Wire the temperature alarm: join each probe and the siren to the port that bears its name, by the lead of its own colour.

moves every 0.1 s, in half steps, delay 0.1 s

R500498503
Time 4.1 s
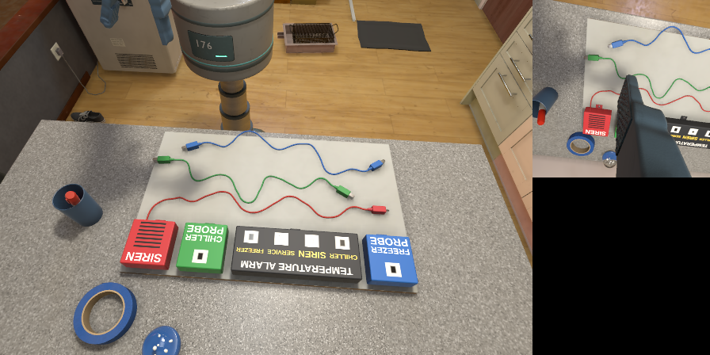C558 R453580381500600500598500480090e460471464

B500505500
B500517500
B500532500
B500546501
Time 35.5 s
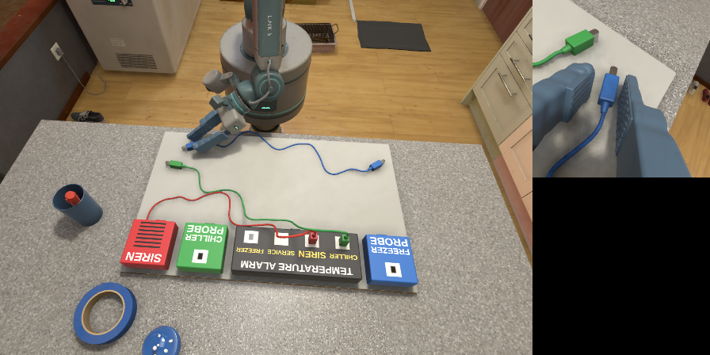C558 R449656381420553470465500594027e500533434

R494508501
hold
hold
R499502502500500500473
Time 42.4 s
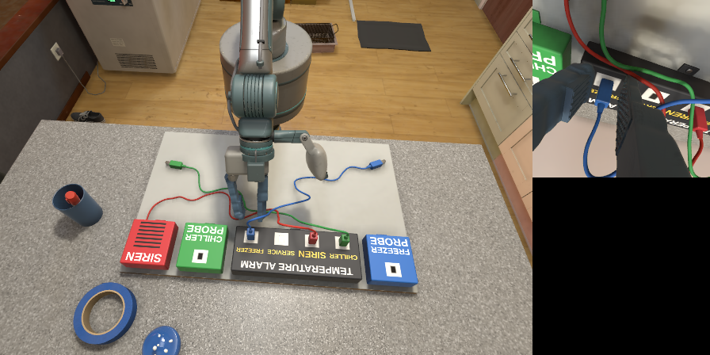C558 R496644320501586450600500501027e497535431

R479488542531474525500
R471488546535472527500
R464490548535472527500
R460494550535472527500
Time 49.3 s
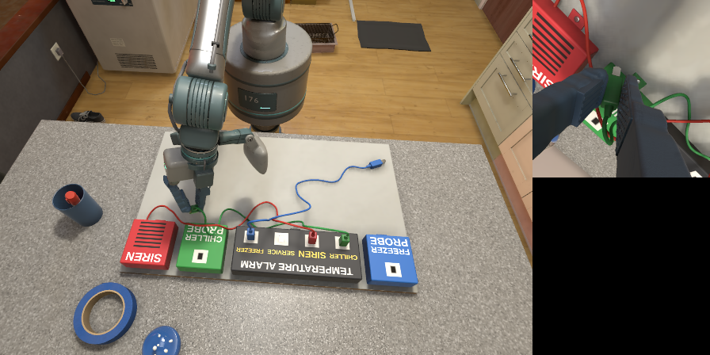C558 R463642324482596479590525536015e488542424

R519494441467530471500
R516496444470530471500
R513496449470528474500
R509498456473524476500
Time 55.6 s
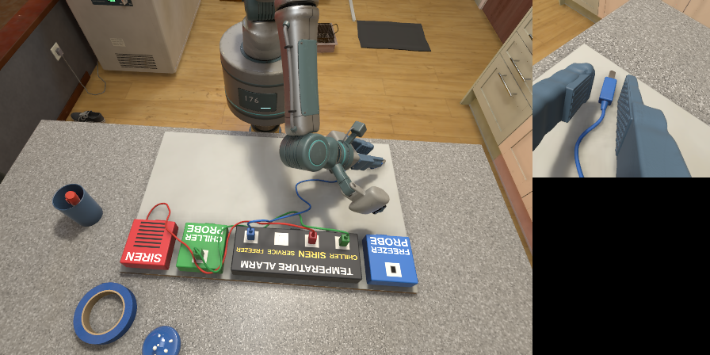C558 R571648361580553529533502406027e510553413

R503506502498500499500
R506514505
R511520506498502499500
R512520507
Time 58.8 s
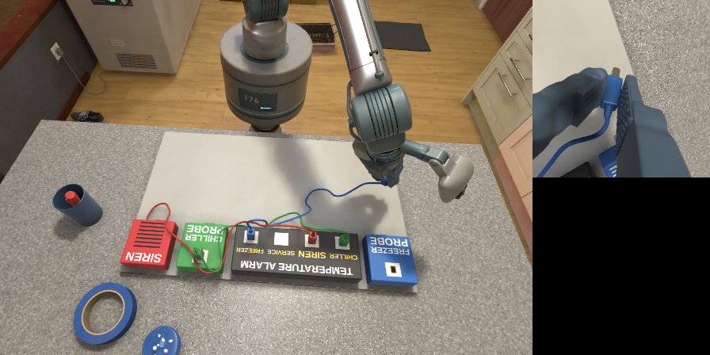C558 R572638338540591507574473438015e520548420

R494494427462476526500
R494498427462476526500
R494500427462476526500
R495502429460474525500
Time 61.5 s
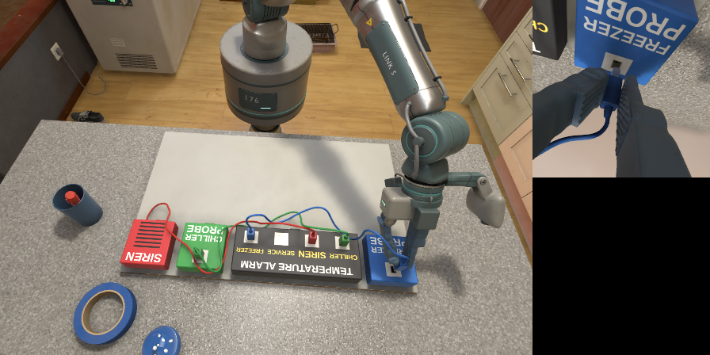C558 R569643295502585447600497498015e532561413

R499516502
R498516503
R498516503
R498518503
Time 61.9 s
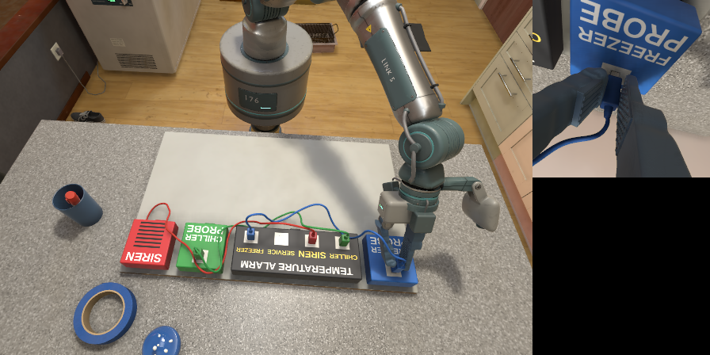C558 R569647294502585447600497498015e533563412

R498522503
R498528503
R499526504
R499532504
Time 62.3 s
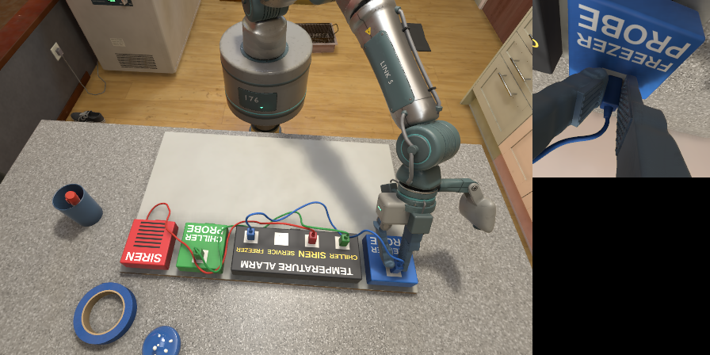C558 R569648294501584446600497498015e533564412

hold
hold
R499500502502500501515
R499502504503500500500
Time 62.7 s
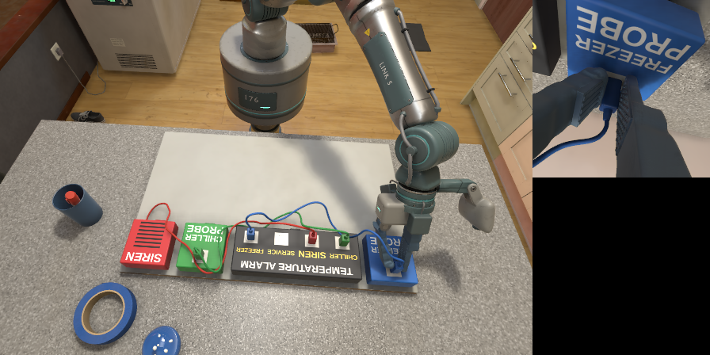C558 R569648294502584446600496498015e533564412

R499504504503500500500
R498502506
R500500510
R504494518
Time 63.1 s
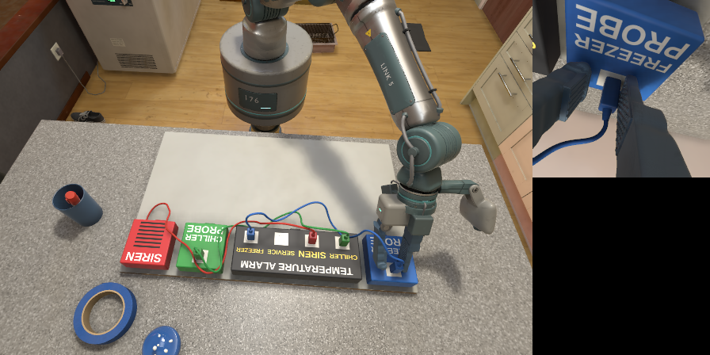C558 R569649294502585447600497497030e533564412

R507484533
R507470546
R503456564
R502450575
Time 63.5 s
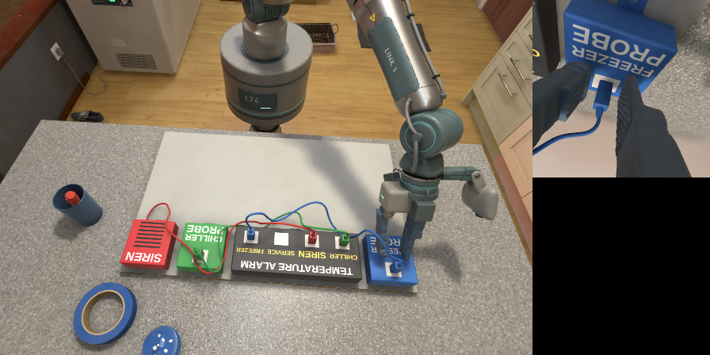C558 R570646300502585447600497498030e533558416

R504448579
R504452575
R503460561
R502470545
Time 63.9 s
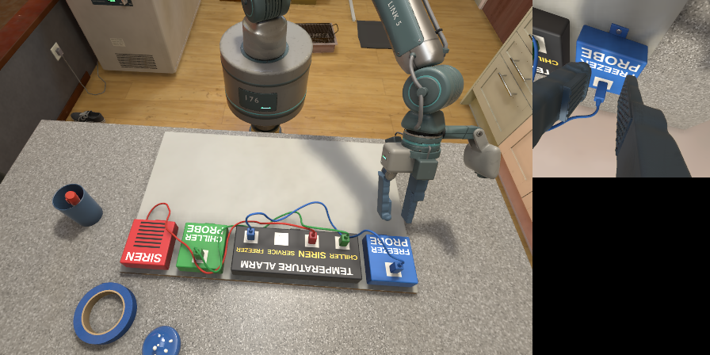C558 R571635317502585447600496498030e531544428

R499484524
hold
hold
hold
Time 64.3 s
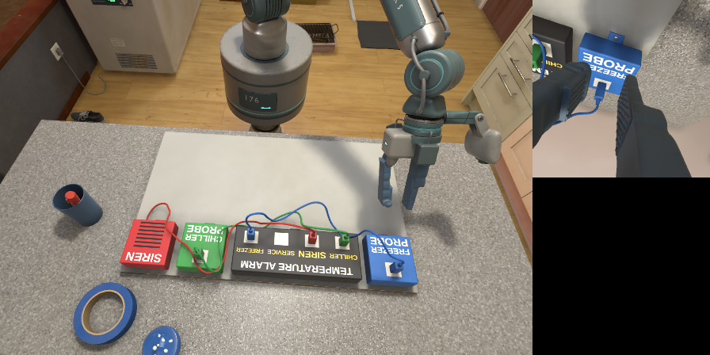C558 R572633321502585447600497497030e530540432

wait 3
R500494503
hold
hold
R498498503
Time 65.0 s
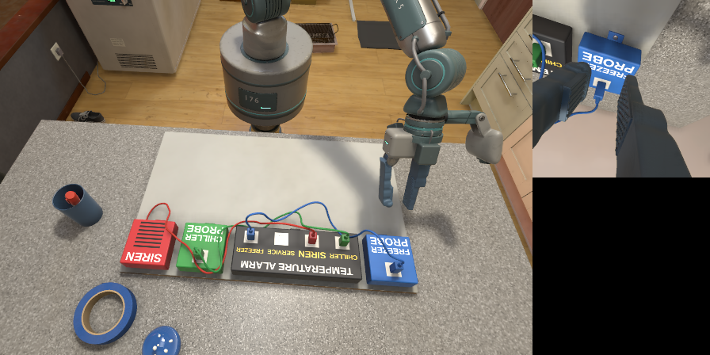C558 R572633321502585447600497497030e530540432

hold
hold
hold
hold
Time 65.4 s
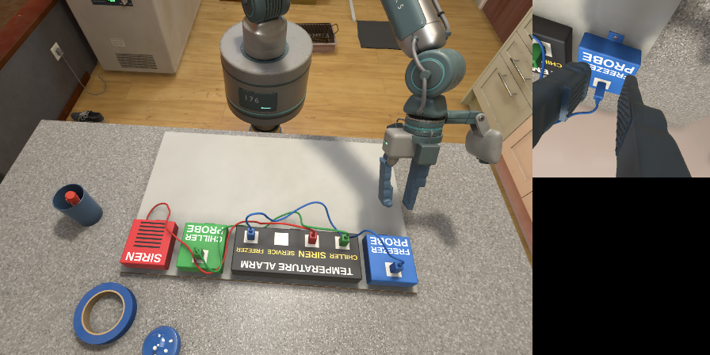C558 R572633321501585447600497497030e530540432

hold
hold
hold
hold
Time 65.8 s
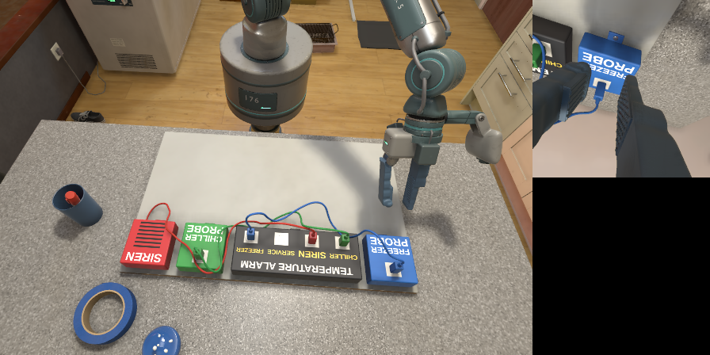C558 R572633321501585447600497497030e530540432

done
